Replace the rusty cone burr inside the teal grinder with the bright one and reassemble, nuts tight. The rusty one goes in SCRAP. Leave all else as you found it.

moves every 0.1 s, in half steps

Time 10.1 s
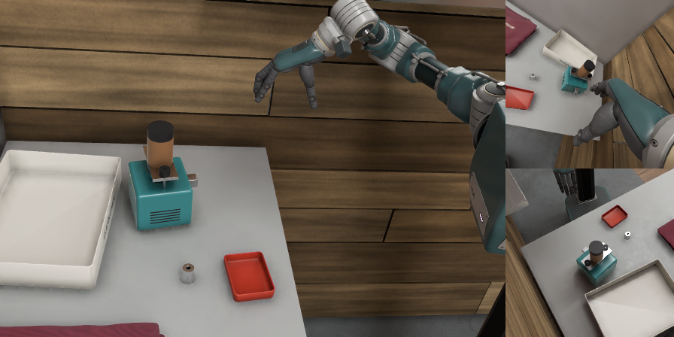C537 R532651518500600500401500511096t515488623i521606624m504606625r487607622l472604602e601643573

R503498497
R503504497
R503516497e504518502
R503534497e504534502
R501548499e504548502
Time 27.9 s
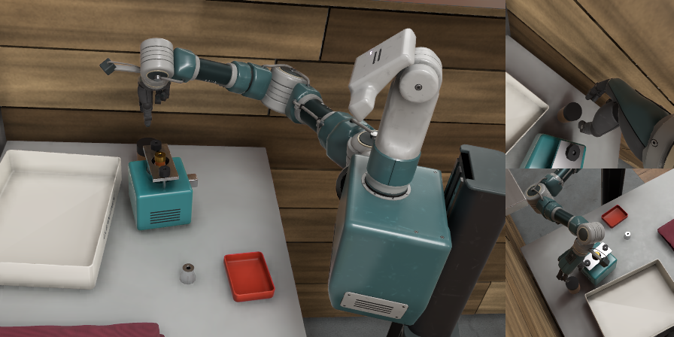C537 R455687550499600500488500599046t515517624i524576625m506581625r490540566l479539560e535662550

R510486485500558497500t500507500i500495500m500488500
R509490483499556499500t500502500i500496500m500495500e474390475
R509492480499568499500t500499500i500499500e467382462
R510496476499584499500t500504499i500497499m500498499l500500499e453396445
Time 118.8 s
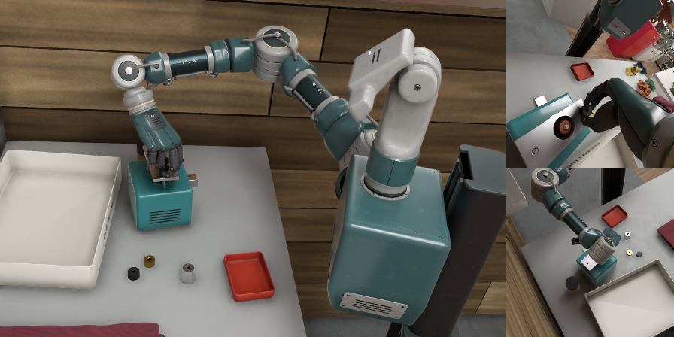C537 R470695507500600500580500440018t514528625i523562625m506560625r490542558l479540552e527638542

R507500502500386500500e446484452
R506500503500386500500t501520494r499501499l500501499e457468452
R506500503501384501500e470456457
R506500503501384501500
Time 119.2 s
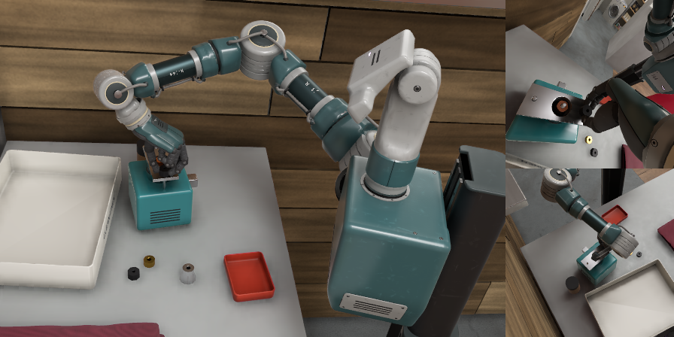C537 R470695508500600499599500514018t513528625i523561625m506560625r490542556l478541551e519633534

R504500504501386501500
R504502504501386501500
R503502503501386501500
R501500504501386501500
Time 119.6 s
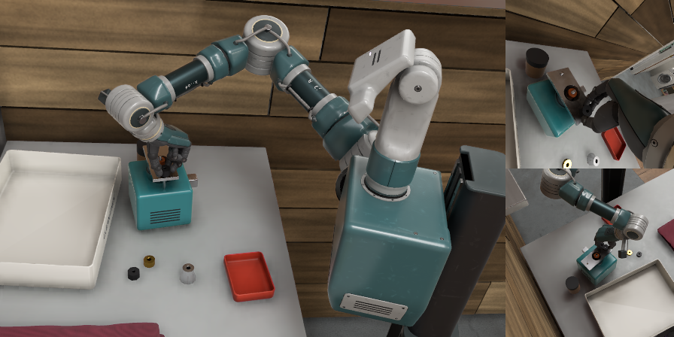C537 R470695508500600500560500580018t513527625i523561625m506559624r490542556l478541551e519630533

R500500503501386501500e538486525
R500502503500386503500
R500502500499386501500m500496499r500501499
R500500500499386501500e571506551
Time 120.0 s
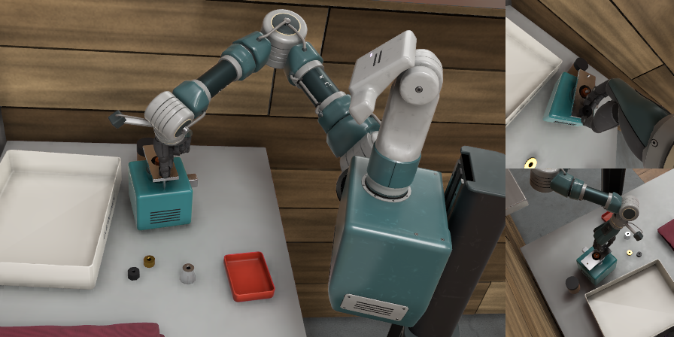C537 R470695509500600500497500600018t513527625i523561625m506559624r490543556l478541551e529628540

R500500500500386503500
R500500497498386504500
R499500496498386504500e602538558
R500500494498386504500t500512497i500495499m500497499
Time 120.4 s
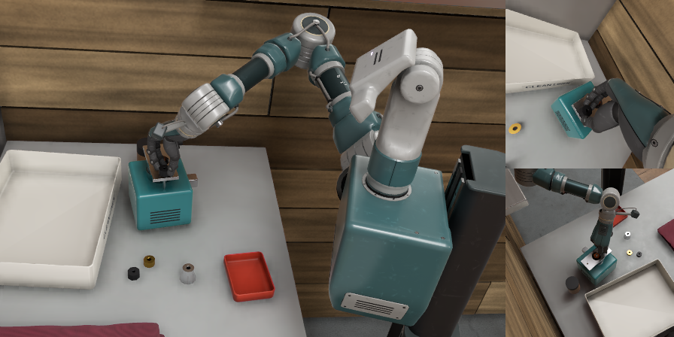C537 R469695509500600500421500562018t514528625i523561625m506560625r490543556l478542551e546633551

R500500494498388504500t500502500i500499500m500499500
R500498494498404504500t500499500i499500500m500501500
R500498494498442504500t500498500i499501500
R500498494499490501500t500498500i500501500m500502500
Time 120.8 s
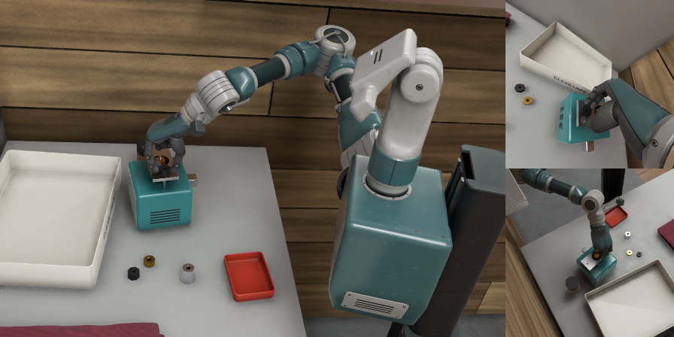C537 R469695509500600500401500513022t514525625i523563625m506561625r490543556l478542551e560641557

R503500497499546499500t500497500i500502500m500503500e470498492
R504500499500588497500t500496500i500505500m500508500r500498502l500499501
R504500499501610499500t501499500i500505500r500499504l500499503
R504498499503616500500r500498507e404454454
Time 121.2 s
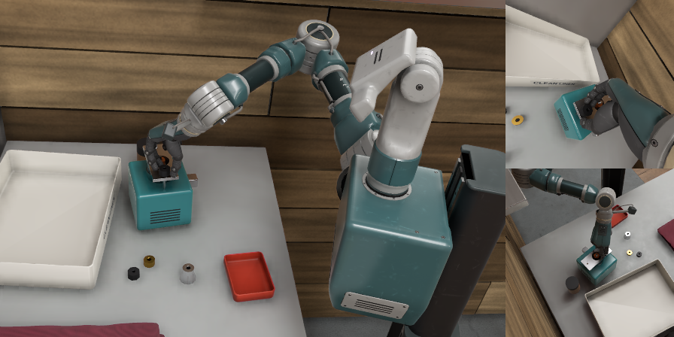C537 R470695508500600499424500565030t514523625i523568625m506568625r490542559l478541553e549637553

R503498500503616500500i501502500l501499505e401452442
R503496500503616497500r500500504
R503496500503614497500t500501499r500500502l500500503e415472440
R504498499503614497500m501500500r500500502l500500502e427476440
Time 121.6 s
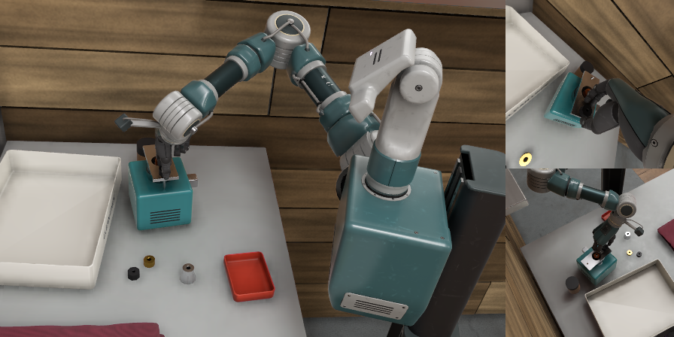C537 R470695508500600500492500600030t515524624i524569625m506569625r490541564l478540557e531630542

R503498497503614497500e439468439
R503498497501614499500
R501498499501614499500r500499501l501500501e460498464
R503500500501614499500
